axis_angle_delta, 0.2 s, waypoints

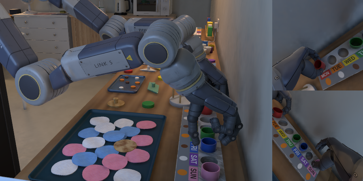R 678 -254 83, 0 0 -100, 94 35 0, 44, tips 15 17 125, 24 76 125, 7 76 125, -10 40 66, -21 39 60. L 679 12 51, -10 0 -100, -100 -1 10, 29, tips 15 -25 124, 24 -68 125, 6 -69 125, -10 -42 56, -22 -41 51. Base. Camera 646 -798 384, -21 91 -35, 97 22 -1

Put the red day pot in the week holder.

right position: 0.0 0.0 0.0; rotation: -0.86 0.51 0.01 0.1; gripper: 4.4; thumb: 0.0 0.0 0.0; index: 0.0 0.0 0.0; middle: 0.0 0.0 0.0; ring: 0.0 0.0 0.0; little: 0.1 0.1 0.0
left position: -0.4 0.0 -0.6; rotation: 0.02 -1.00 0.00 5.0; gripper: 1.4; thumb: 0.1 -1.2 -0.3; index: -0.1 0.6 -0.1; middle: 0.0 0.5 -0.2; ring: 0.0 0.1 0.0; little: 0.0 0.0 0.0
base: 0.0 0.0 0.0
